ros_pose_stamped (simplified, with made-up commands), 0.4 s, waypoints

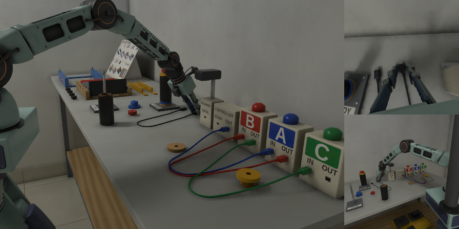R 678 490 875, 49 30 -82, 53 -85 1, 30. Base. Camera 330 -764 1244, 18 94 -29, 98 -19 0
pose: {position: {x: 0.6775, y: 0.4903, z: 0.8746}, orientation: {x: -0.917, y: -0.265, z: -0.289, w: 0.079}}
gripper: {position: 0.0299}
base: {forward: 0.0000, left: 0.0000, turn_left: 0.000}

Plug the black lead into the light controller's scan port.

pose: {position: {x: 0.6773, y: 0.4894, z: 0.8676}, orientation: {x: -0.917, y: -0.264, z: -0.287, w: 0.080}}
gripper: {position: 0.0200}
base: {forward: -0.0001, left: 0.0000, turn_left: 0.000}
